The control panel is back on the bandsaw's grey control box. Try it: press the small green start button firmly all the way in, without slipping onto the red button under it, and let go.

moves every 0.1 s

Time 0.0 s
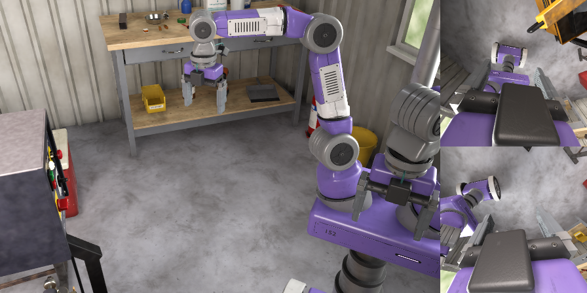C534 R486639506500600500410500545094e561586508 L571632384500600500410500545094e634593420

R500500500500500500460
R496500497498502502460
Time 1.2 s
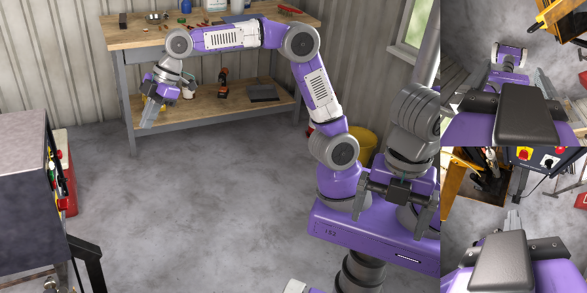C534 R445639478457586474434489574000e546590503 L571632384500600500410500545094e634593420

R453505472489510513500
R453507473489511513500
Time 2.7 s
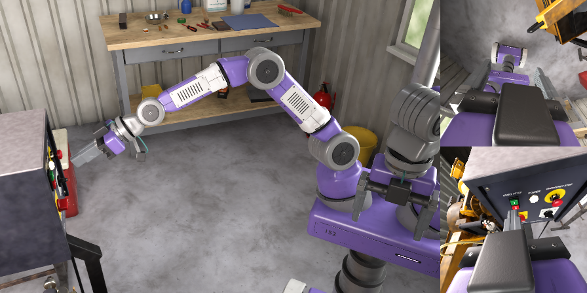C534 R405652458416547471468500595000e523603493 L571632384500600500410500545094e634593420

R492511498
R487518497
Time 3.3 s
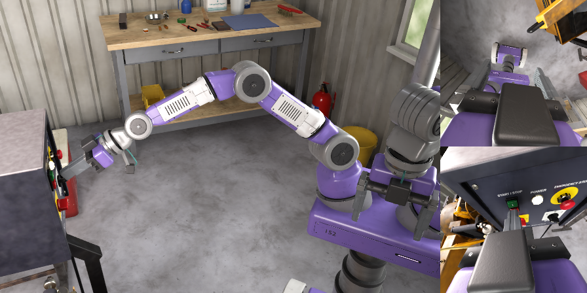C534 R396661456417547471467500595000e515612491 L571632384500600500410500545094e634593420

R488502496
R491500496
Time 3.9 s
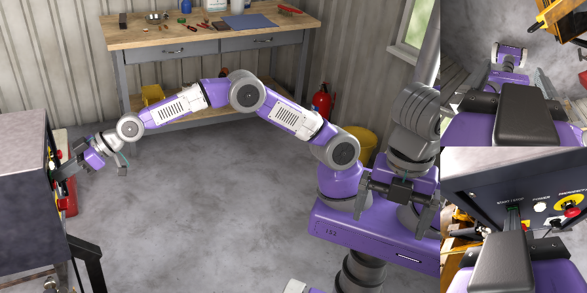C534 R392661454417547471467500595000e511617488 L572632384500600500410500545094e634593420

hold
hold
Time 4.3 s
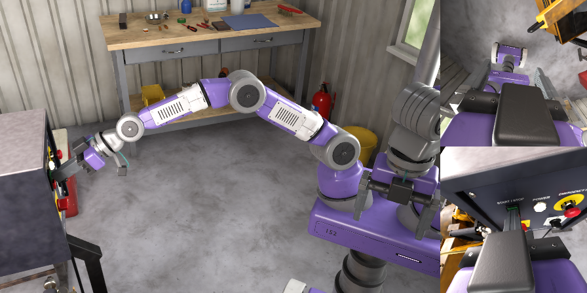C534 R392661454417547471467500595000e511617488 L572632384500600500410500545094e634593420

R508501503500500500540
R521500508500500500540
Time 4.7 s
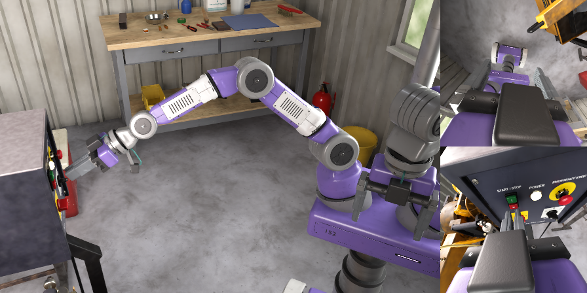C534 R400661457416547471468500595008e517609493 L571632384500600500410500545094e634593420

R540490514500500500540
R536490512500500500540
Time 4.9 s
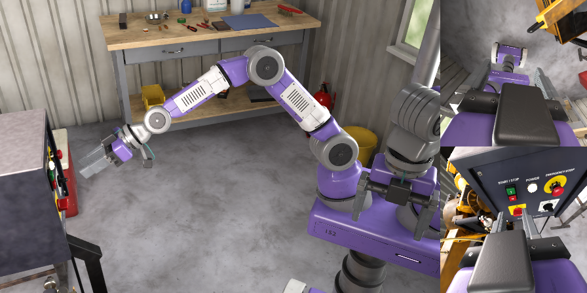C534 R410658461416547471468500595044e524603497 L571632384500600500410500545094e634593420

R531490510500500500540
R523491508500500499540
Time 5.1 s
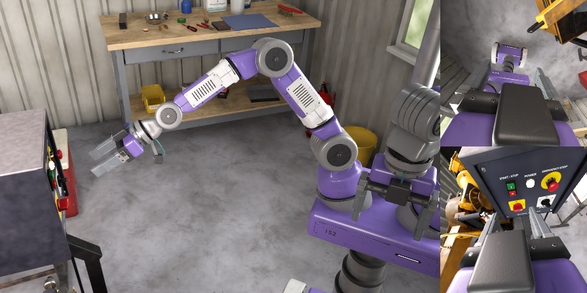C534 R416656463416546472468500595072e529599500 L571632384500600500410500545094e634593420

R514493505500500499529
R506497502
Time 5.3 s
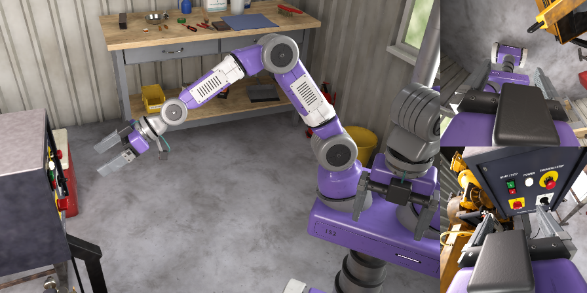C534 R418654463416547472468500595094e532597501 L572632384500600500410500545094e634593420

R502500500
hold
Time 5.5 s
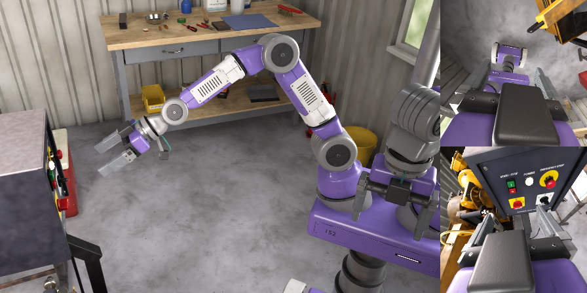C534 R419654463417547471468500595094e533596501 L571632384500600500410500545094e634593420

hold
hold
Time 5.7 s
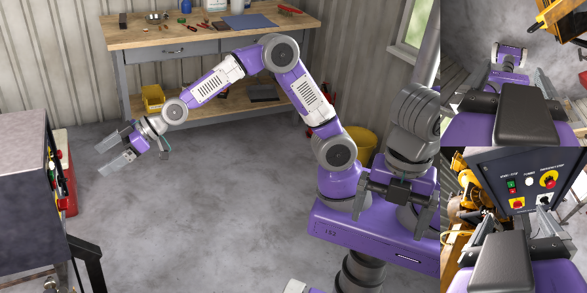C534 R419654463417547472468500595094e533596501 L571632384500600500410500545094e634593420

hold
hold
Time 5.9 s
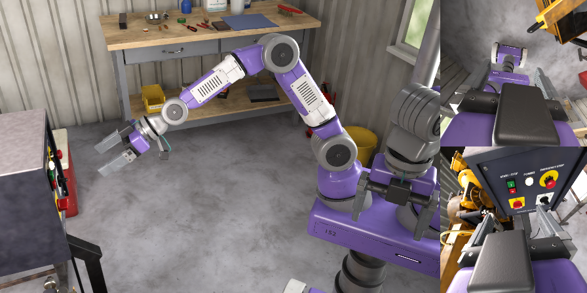C534 R419654463417547472468500595094e533596501 L571632384500600500410500545094e634593420

hold
hold
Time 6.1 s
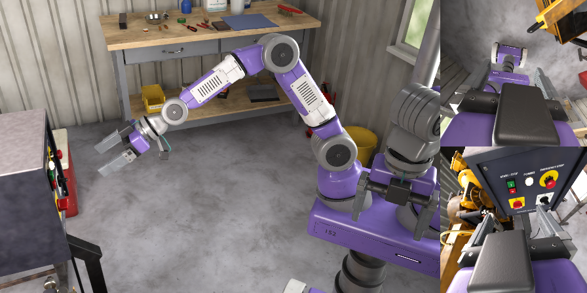C534 R419654463417547472468500595094e533596501 L571632384500600500410500545094e634593420

done
